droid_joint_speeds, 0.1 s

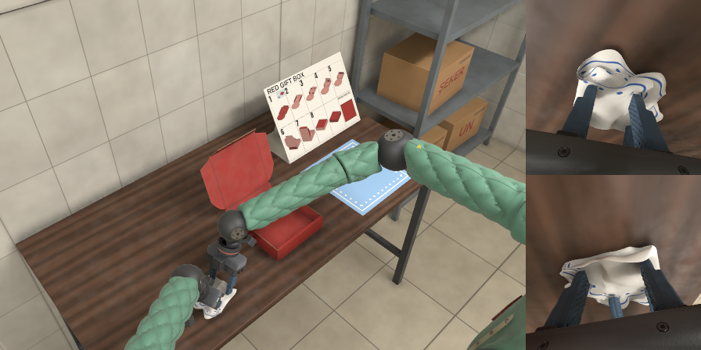R joints 81 14 -102 81 94 -57 -34, 806 166 21, -5 35 -94, -99 -13 0, 57. L joints 89 50 -114 101 95 -44 -26, 785 220 21, 12 -37 -92, 95 30 0, 37. Torso joints 706. Base. Camera 128 654 1214, 53 -52 -68, -70 -71 0

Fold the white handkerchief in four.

[-0.05, -0.01, 0.00, -0.04, -0.02, 0.02, -0.03, 0.48, -0.06, -0.02, 0.00, -0.04, -0.02, 0.03, -0.02, 0.66, 0.001, 0.000, 0.000, 0.00]
